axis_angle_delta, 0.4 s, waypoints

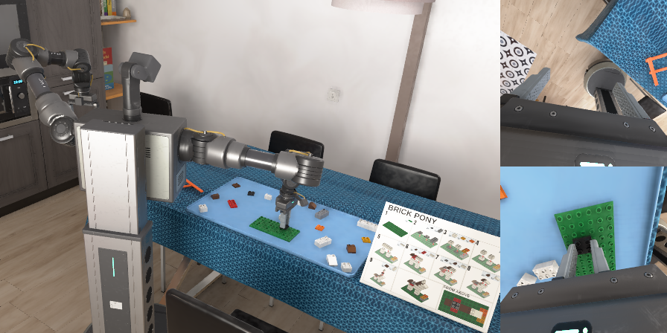R 212 -573 45, 0 0 -100, -92 39 0, 25. L 444 389 311, 0 0 -100, 0 -100 0, 110. Base. Camera -1428 -602 1025, 91 10 -41, 14 -99 7

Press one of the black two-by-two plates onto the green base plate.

right position: -0.1 -0.1 -0.3; rotation: -0.59 -0.15 -0.79 0.6; gripper: 1.4
left position: 0.0 0.0 0.0
